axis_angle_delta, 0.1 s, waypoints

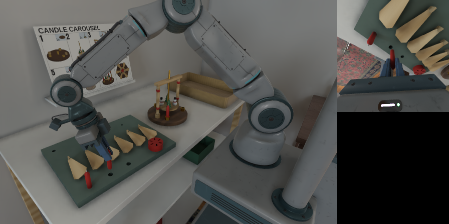R 396 344 101, -24 -24 -94, 70 -72 0, 12. Base. Camera -23 599 504, 53 -70 -48, -78 -62 4

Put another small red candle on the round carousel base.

position: 2.3 -2.2 4.3; rotation: -0.39 0.81 0.44 0.1; gripper: 0.0
base: 0.0 0.0 0.0
